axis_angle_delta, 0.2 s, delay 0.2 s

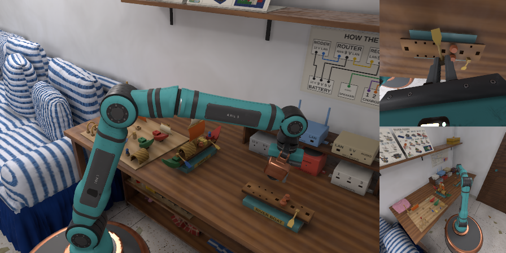R 547 -577 926, -3 0 -100, 35 -94 -1, 11. Base. Camera -299 -938 1609, 63 61 -48, 69 -73 -1

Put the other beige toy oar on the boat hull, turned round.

position: 1.2 -8.5 -4.0; rotation: -0.01 0.00 -1.00 16.5; gripper: 0.0
base: 0.0 0.0 0.0
